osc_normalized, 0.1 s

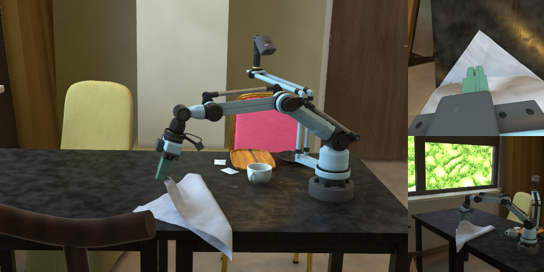R 597 -185 126, 29 -11 -95, -37 -93 0, 2. Camera 1416 1206 717, -56 -79 -27, -82 57 2

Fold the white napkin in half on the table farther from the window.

[-0.125, 0.049, 0.089, 0.042, 0.091, 0.001, 0.89]
